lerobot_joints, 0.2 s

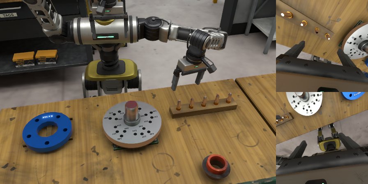R joints 148 8 -96 85 -33 98 -102, 278 33 332, 0 0 -100, 0 -100 0, 110. L joints 78 72 -52 110 -77 112 -115, 369 330 144, -2 -14 -99, 41 -90 12, 110. Torso joints 439. Camera 1223 98 841, -76 3 -65, 5 100 -1
{"right_j1.pos": 148.3, "right_j2.pos": 7.5, "right_j3.pos": -96.1, "right_j4.pos": 84.7, "right_j5.pos": -32.6, "right_j6.pos": 97.7, "right_j7.pos": -102.0, "right_grip.pos": 100, "left_j1.pos": 77.5, "left_j2.pos": 72.2, "left_j3.pos": -51.8, "left_j4.pos": 109.9, "left_j5.pos": -76.9, "left_j6.pos": 111.8, "left_j7.pos": -115.2, "left_grip.pos": 100, "t1.pos": 439.3}

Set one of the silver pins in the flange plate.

{"right_j1.pos": 148.4, "right_j2.pos": 7.5, "right_j3.pos": -96.0, "right_j4.pos": 84.4, "right_j5.pos": -32.5, "right_j6.pos": 97.9, "right_j7.pos": -102.0, "right_grip.pos": 100, "left_j1.pos": 82.1, "left_j2.pos": 68.9, "left_j3.pos": -58.6, "left_j4.pos": 110.2, "left_j5.pos": -80.1, "left_j6.pos": 110.9, "left_j7.pos": -114.6, "left_grip.pos": 100, "t1.pos": 438.1}
